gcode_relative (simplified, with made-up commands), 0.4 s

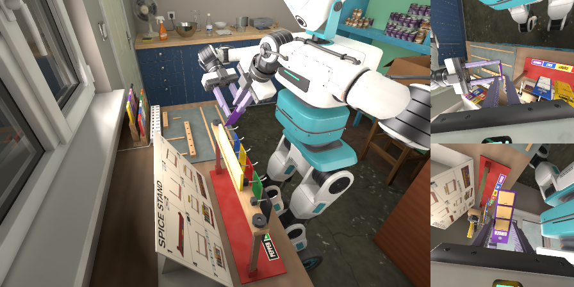R 359 10 259, -18 80 -57, -98 -21 0, 49. L 366 64 312, 12 -55 -82, -18 80 -57, 17. Base. Camera 605 701 664, -19 -78 -60, -97 26 -3

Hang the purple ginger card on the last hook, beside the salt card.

T1 G91 G1 X0.2 Y0.0 Z-0.3 A0.0 B0.0 C0.0 S46.7
T2 G91 G1 X1.9 Y-10.3 Z-14.4 A0.0 B0.0 C0.0 S14.3
